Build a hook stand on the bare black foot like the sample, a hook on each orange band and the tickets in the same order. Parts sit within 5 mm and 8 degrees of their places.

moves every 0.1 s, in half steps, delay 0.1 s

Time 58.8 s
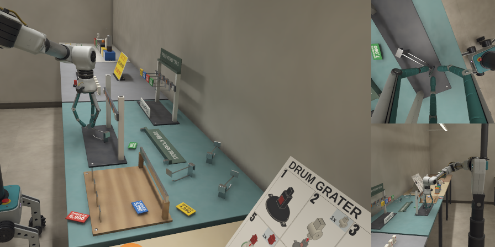C521 R408631562504600497417505556027t500480700i517510699m483510700e367528487

Rt500503500i498499500m503498500
Rt500505500i496498500m505497500
Rt500505500i496498500m505497500
Rt500505500i496497500m505497500
Rt500505500i496497500m505497500
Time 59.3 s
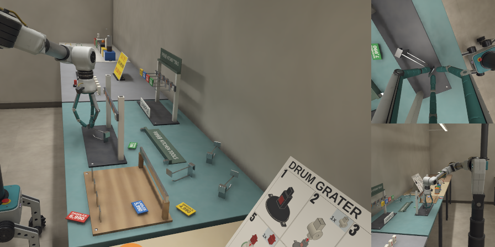C521 R408631562505600497417506556016t500485700i513508699m488507700e367528487

Rt500505500i496498500m505497500
Rt500505500i496498500m505497500
Rt500505500i496498500m505497500
Rt500500499i496498500m501499499
Rt500499499i495497500
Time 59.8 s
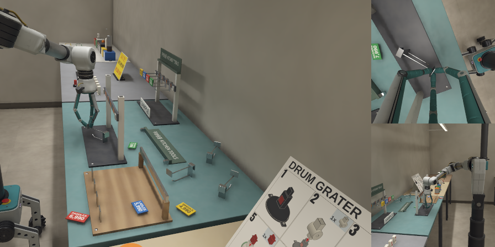C521 R408631562505600497417506556004t500491700i508505700m494504701e367528487

hold
Rt500506498i494496497m508495497
Rt500518493i481488489m522488490
Rt500528488i469481481m534481481
Rt500529486i466480478m536479478
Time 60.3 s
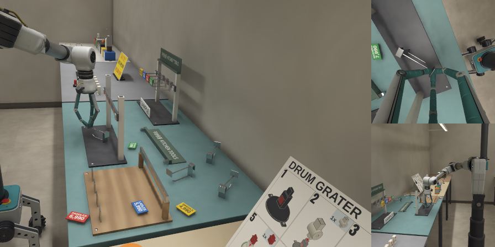C521 R408631562505600497417506556000t500492698i504503699m496503699e367528487

Rt500528487i466480479
hold
hold
R497486501
R496474500
R493452492500494500500
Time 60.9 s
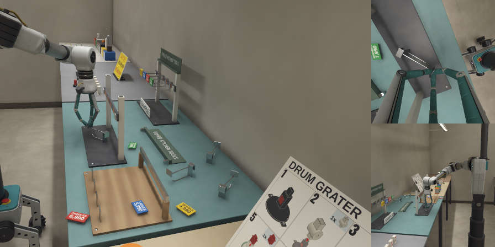C521 R408631562504600497417505556000t500493698i503503699m497503699e367527486

R489436478500484500500
R482424454501468503500
R473418428500450504500
R465412401500434504500
R463404384500422504500
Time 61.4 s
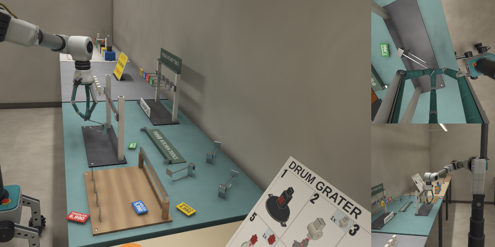C521 R406619556504600498410504543000t500493698i503503699m497503699e362523479

R474400376502418505500
R490398376502420505500
R522398385501428503500
R548402392499438502500
R564410408500450500500
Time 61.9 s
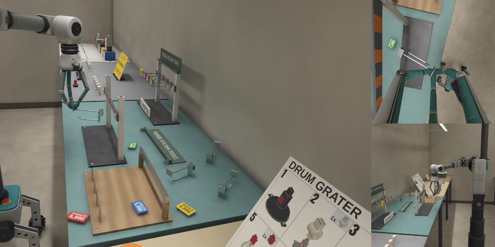C521 R404598529501600501401502486000t500493698i503503699m497503699e341515461

R567422423500460500500
R556442444498472499500
R539460462498482499500
R520478481
R508488493498496499500
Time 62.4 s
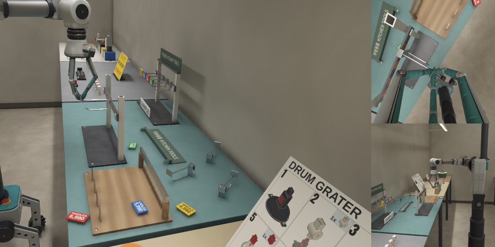C521 R416585515501600501407501463000t500493698i503503699m497503699e340514461

hold
R497496501
hold
hold
R501498503
R506500506
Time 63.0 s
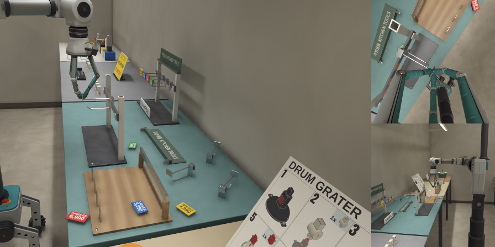C521 R417584514501600500408501462000t500493698i503503699m497503699e341514461

R511504508501500498500
R516508509
R512514507
R504522505
R499528502501500498500
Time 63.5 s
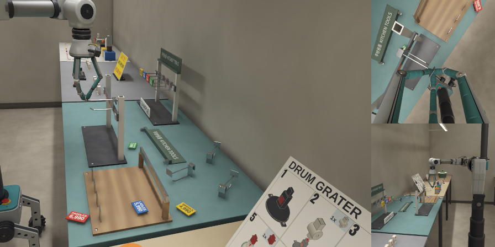C521 R419586515501600501408501462000t500493698i503503699m497503699e343514462

R495532502502500496500
R494532499505500491500
R491532500504500489500
R491526500504500489500
R493518501503500490500
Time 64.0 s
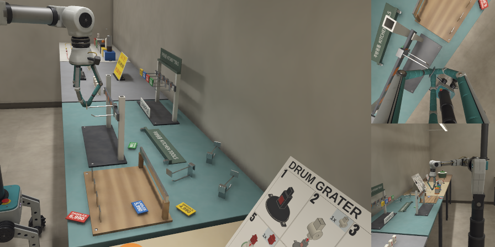C521 R419593515504600502408505462000t500493698i503503699m497503699e341515461

R495510502
R496504503502500496500
R496498503
hold
hold
